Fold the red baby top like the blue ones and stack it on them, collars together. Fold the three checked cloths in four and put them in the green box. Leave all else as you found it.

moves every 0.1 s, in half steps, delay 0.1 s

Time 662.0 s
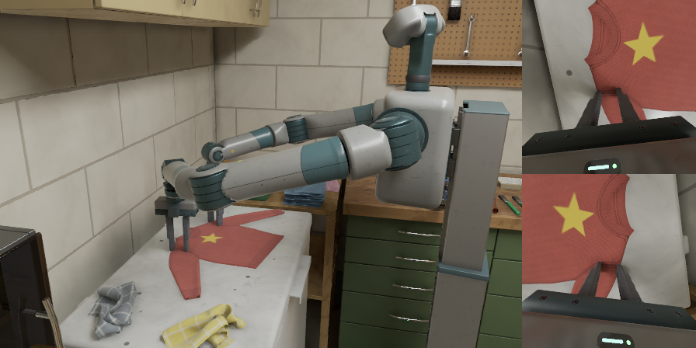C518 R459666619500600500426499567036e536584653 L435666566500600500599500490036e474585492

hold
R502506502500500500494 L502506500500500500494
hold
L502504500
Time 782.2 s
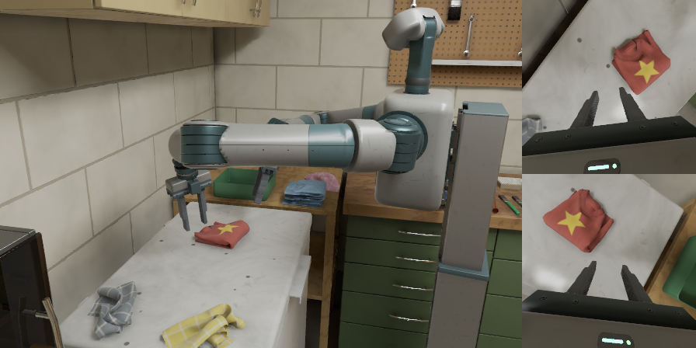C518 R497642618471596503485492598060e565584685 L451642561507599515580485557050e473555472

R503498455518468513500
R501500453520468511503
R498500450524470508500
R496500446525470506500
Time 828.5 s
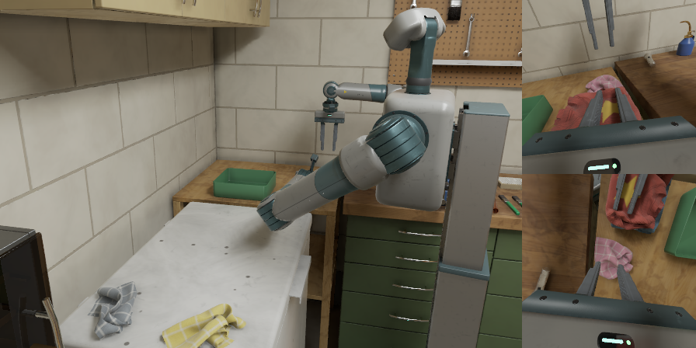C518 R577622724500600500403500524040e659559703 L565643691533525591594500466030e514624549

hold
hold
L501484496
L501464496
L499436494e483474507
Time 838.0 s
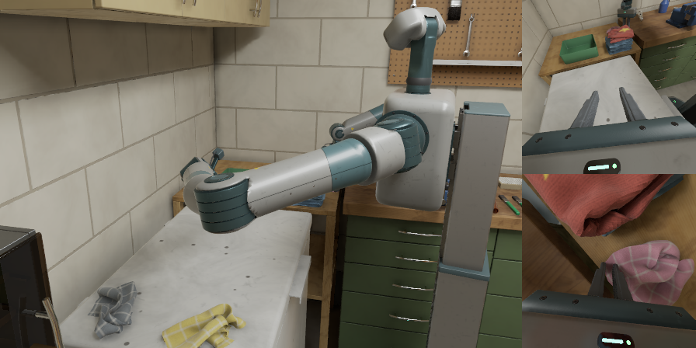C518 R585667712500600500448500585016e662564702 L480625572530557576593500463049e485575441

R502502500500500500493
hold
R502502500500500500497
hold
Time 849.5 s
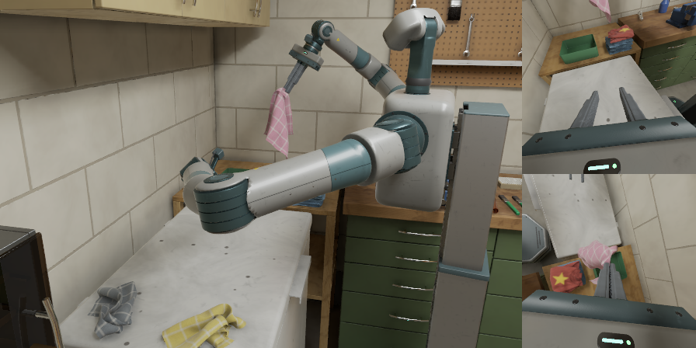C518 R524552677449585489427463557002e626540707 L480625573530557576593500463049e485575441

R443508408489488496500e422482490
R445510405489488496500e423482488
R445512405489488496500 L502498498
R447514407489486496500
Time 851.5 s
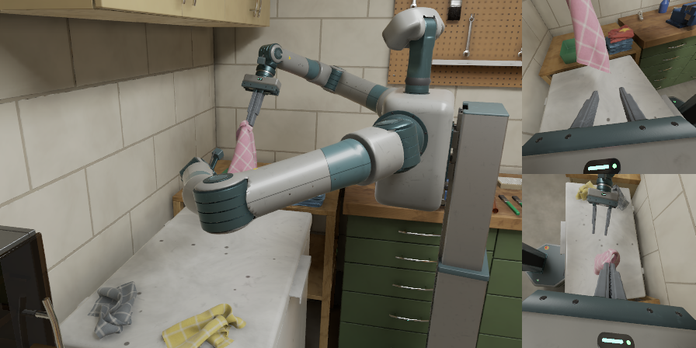C518 R491574620472586458410491542002e576541694 L480625572530557576593500463049e485575441

hold
hold
R504498501
hold
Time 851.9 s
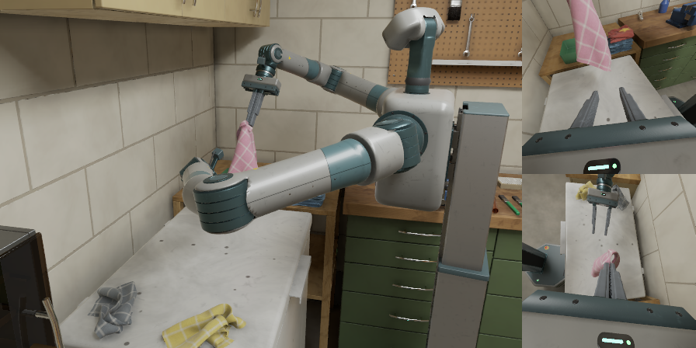C518 R490574620472586458410491542002e576541694 L480625572530557576593500463049e485575441

hold
hold
hold
hold
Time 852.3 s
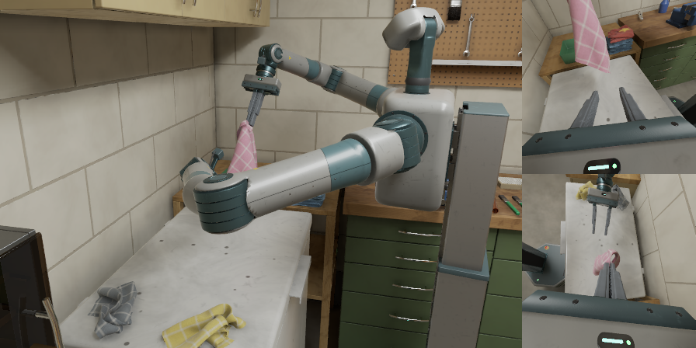C518 R491574620472586458410491542002e576541694 L480625572530557576593500463049e485575441

hold
hold
hold
hold
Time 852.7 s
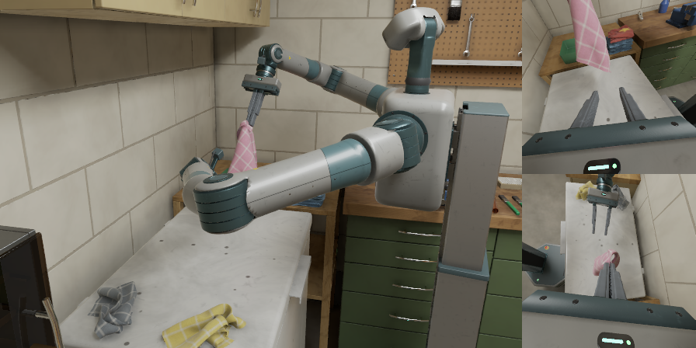C518 R491574620472586458410491542002e576541694 L480625572530557576593500463049e485575441

hold
hold
hold
hold
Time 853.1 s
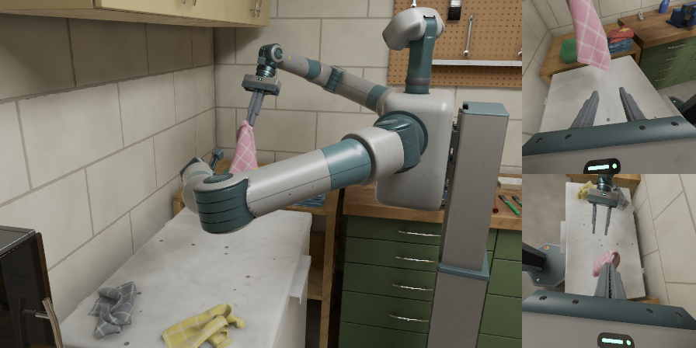C518 R491574620472586458410491542002e576541694 L480625572530557576593500463049e485575441

hold
hold
hold
hold
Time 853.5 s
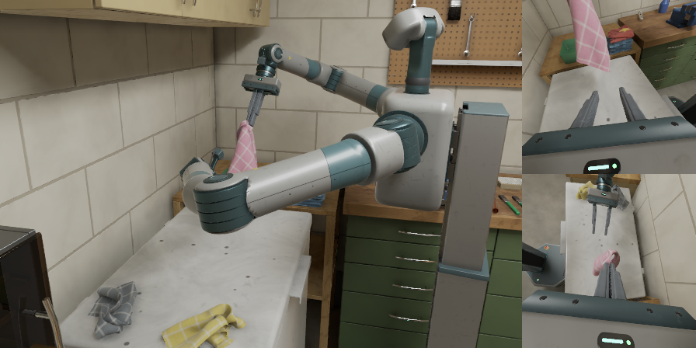C518 R491574620472586458410491542002e576541694 L480625572530557576593500463049e485575441

hold
hold
hold
hold
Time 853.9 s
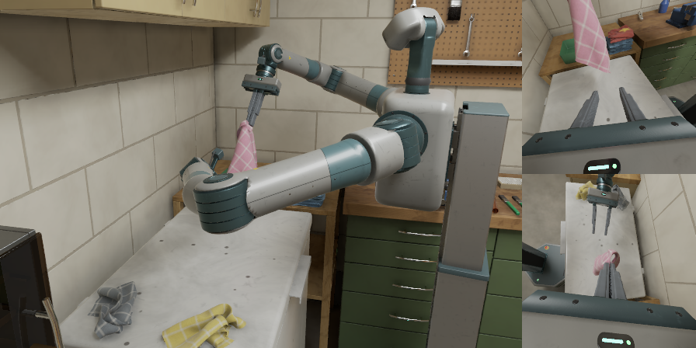C518 R491574620472586458410491542002e576541694 L480625572530557576593500463049e485575441

hold
hold
hold
hold
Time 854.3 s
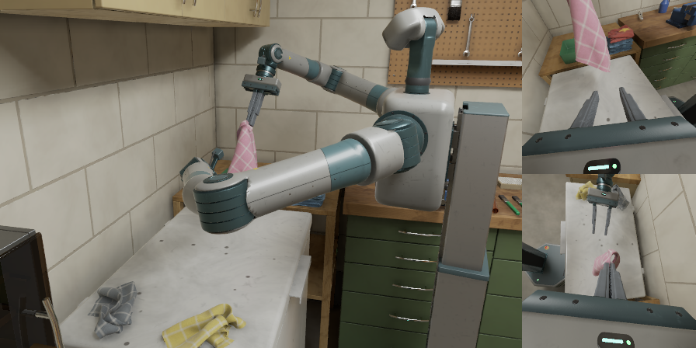C518 R491574620472586458410491542002e576541694 L480625572530557576593500463049e485575441

hold
hold
hold
hold
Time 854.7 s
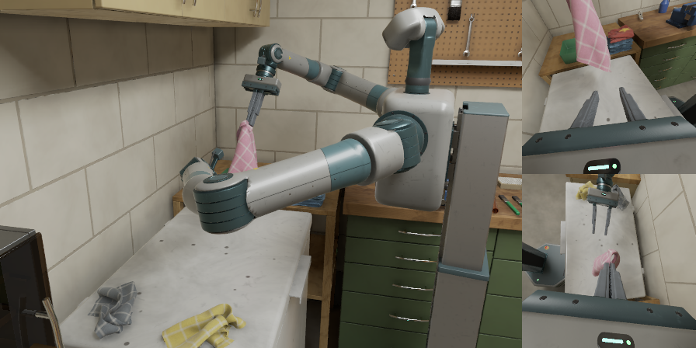C518 R491574620472586458410491542002e576541694 L480625572530557576593500463049e485575441

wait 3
R502500500500504500500 L504496499
R500500500500512500500 L504496501500498500500
R500500500500522500500 L506494501502496500500
R498498500500530498500 L508492501
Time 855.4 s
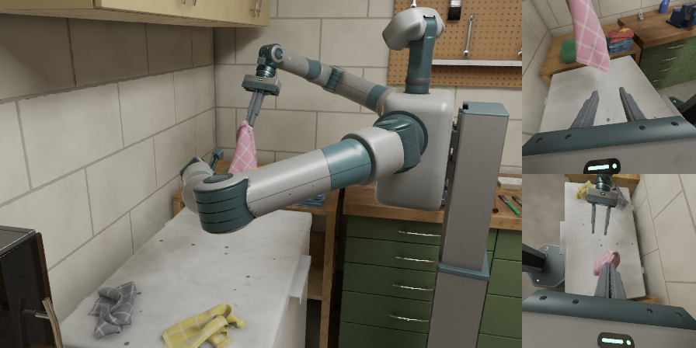C518 R490574620471587459411491544002e577541694 L480625572530557576593500463049e485575440

R498498498500536498500 L510492500504494499500
R498498498500540498500 L510490500504494499500
R497500496502542498500 L510490500504492499500
R496498499502542498500e497474492 L510490500504492499500
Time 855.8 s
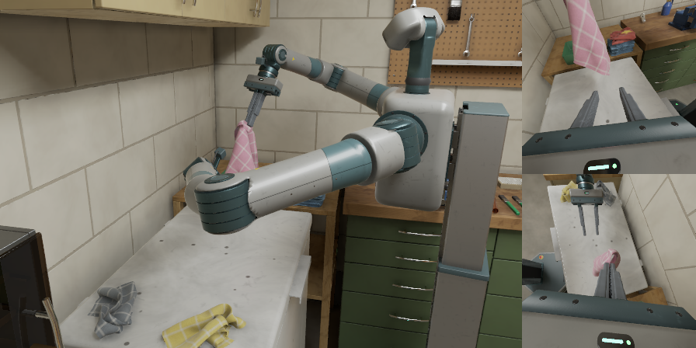C518 R490575620465587465421492561002e578539694 L481624573528556578594500466049e486575439

R495496497502542498500 L511490502504492499500
R496498499502544498500 L511490502504494499500
R497498496502544500500 L513490504504494499500
R496500499502544498500 L511492502504494499497
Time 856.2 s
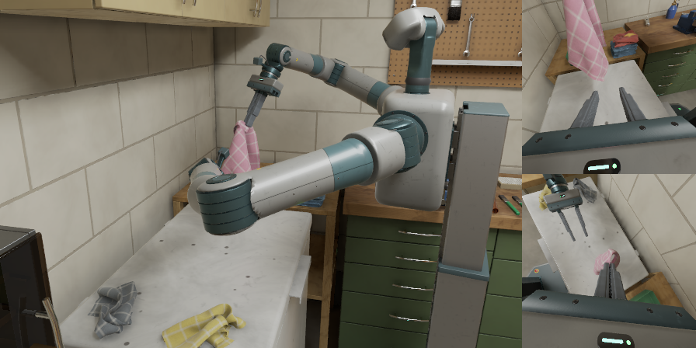C518 R489574619459588476438493578002e577534693 L482623573525554580595501470049e487574437

R498498498500544498500 L511492504504494499500
R496500499500544498500e480470479 L511492502504492497500
R498500498502544498500 L511492504504492497500
R498498498502542498500 L511492504504492499500
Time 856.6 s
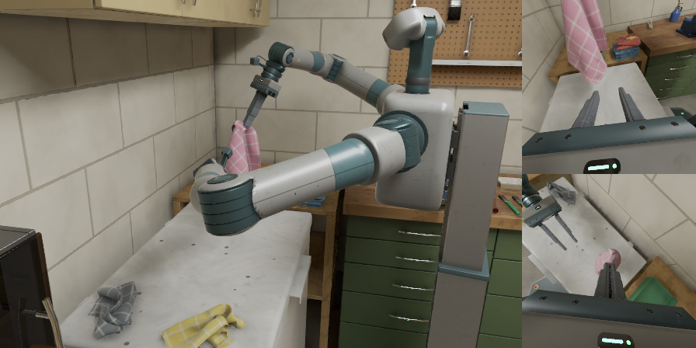C518 R488575619455588487461493592002e574530690 L484622573522552582596501474046e488574436

R498498498502542498500 L511492504506494499500
R496498499502544498500 L511492504506494499500
R496500499502544498500 L511494504504494499500
R496498499502544498500 L511492506504492499500
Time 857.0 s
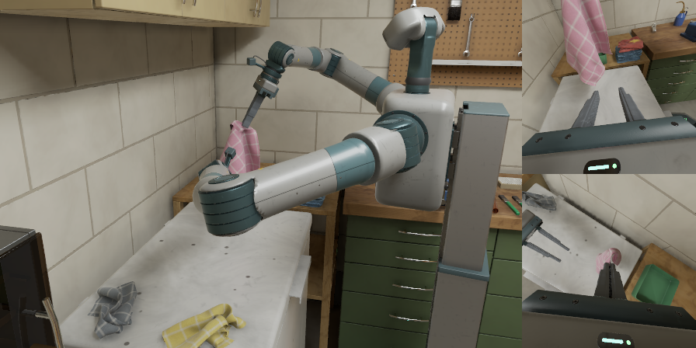C518 R487575619455589499485493599002e570524685 L485621574519549585597500478046e489574434

R498496498502544500500 L511492506504492499500
R498498498502544500500 L511492506504494499500
R498498498500544500500 L511494504504494499500
R498498498498542498500e470478462 L509496505502494500497
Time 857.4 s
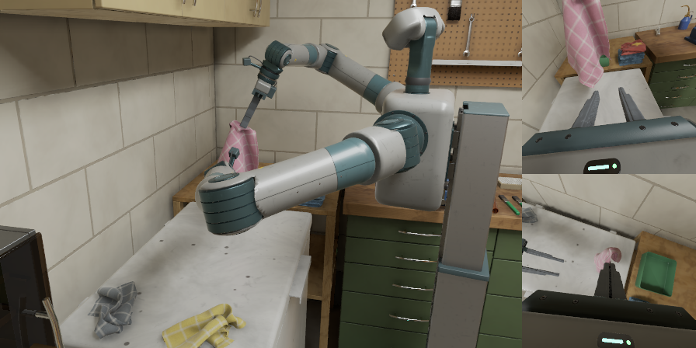C518 R485575618457590511511492599002e565520679 L486620575516547587598500482046e489573434

R498498498498542498500 L509496507504492499500
R498498500498544498500 L509494509502492500500
R498498498498544498500 L511494508504492499500
R496498499498544500500 L511492508504494499500
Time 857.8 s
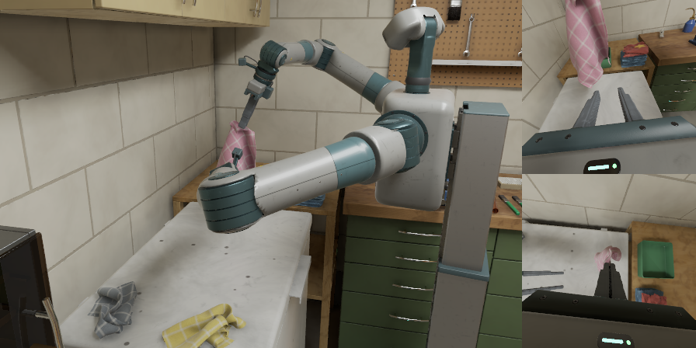C518 R485575618462590521535493593002e560516673 L487620576512546588599500486043e489571434

R498498498498544500500 L511496508504494501500
R498498498498544500500 L512494510504494501500e493492509
R498498500498544498500 L514496510502494500500
R498498500498542498500 L514494512502492500500
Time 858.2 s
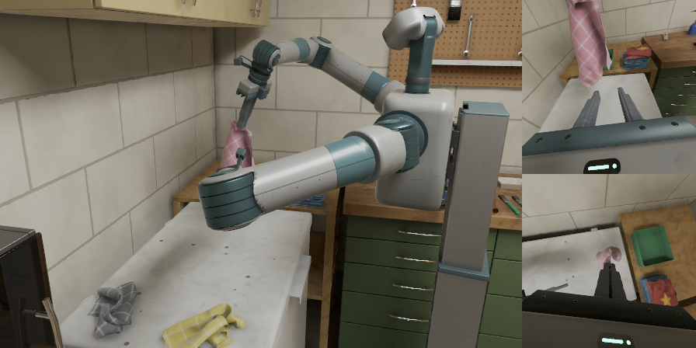C518 R483575618469591528558494581002e555514667 L488619577509544590599501490043e488570434

R498498500498542498500 L512496510502492500500
R498498498500542498500 L512496512504492499500
R498498498500544498500 L512494512504494499500
R498498498498544500500 L512494512504494501497
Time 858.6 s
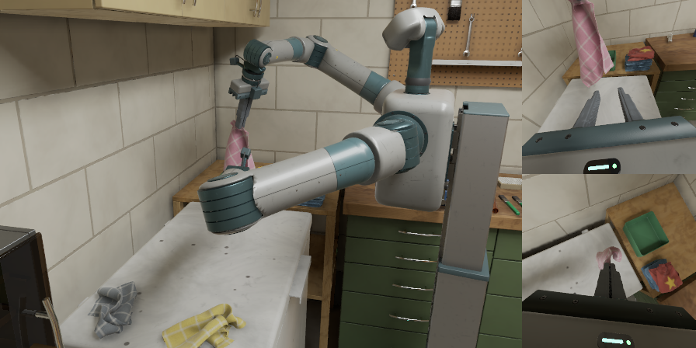C518 R482575617478592534576494564002e551513661 L490618579505542590600500494043e489573434

R498498498498544500500e478492463 L512496512504494501500
R498498498498542500500e484482460 L512496512504492501500
R498498498498542498500e487472454 L510496513504492499500
R498498498498542498500 L510496513504492499500
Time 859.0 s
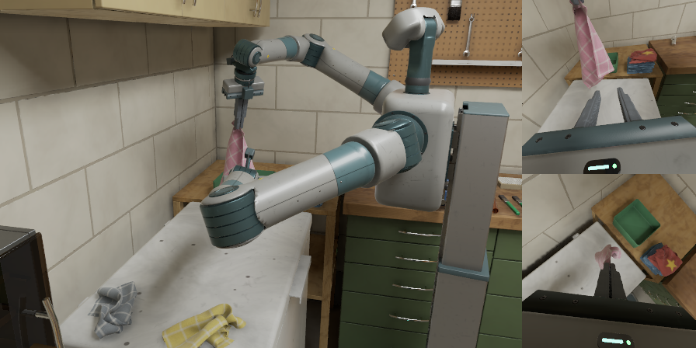C518 R481575617488592537590494543002e547511655 L491618580502540592600501498040e490580435

R498498498498540500500 L508496513504494499500
R500498500498538500500 L508496511504494499500
R500498500498530500500e486498474 L506496511
R502498502498524500500 L507498507502496500500
